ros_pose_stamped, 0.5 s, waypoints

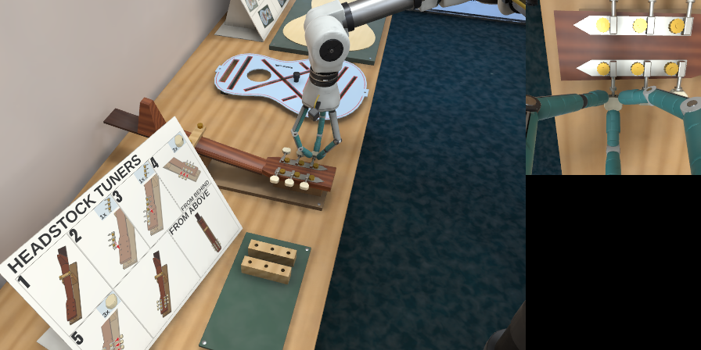R 483 -348 926, 0 1 -100, 91 -41 0, 13, tips 0 -13 199, 11 7 199, -11 6 199. Base. Camera 274 485 1668, 28 -67 -69, -92 -38 0
pose: {position: {x: 0.4831, y: -0.3479, z: 0.9264}, orientation: {x: -0.840, y: -0.543, z: -0.003, w: 0.003}}
gripper: {position: 0.0128}
thumb: {thumb_x: 0.0000, thumb_y: -0.0127, thumb_z: 0.1985}
index: {index_x: 0.0106, index_y: 0.0068, index_z: 0.1988}
middle: {middle_x: -0.0114, middle_y: 0.0064, middle_z: 0.1988}
base: {forward: 0.0000, left: 0.0000, turn_left: 0.000}

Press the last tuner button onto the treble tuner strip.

pose: {position: {x: 0.4825, y: -0.3380, z: 0.9262}, orientation: {x: -0.840, y: -0.543, z: -0.003, w: 0.004}}
gripper: {position: 0.0000}
thumb: {thumb_x: 0.0000, thumb_y: -0.0030, thumb_z: 0.1956}
index: {index_x: -0.0039, index_y: -0.0009, index_z: 0.1927}
middle: {middle_x: 0.0038, middle_y: -0.0020, middle_z: 0.1925}
base: {forward: 0.0000, left: -0.0001, turn_left: 0.000}
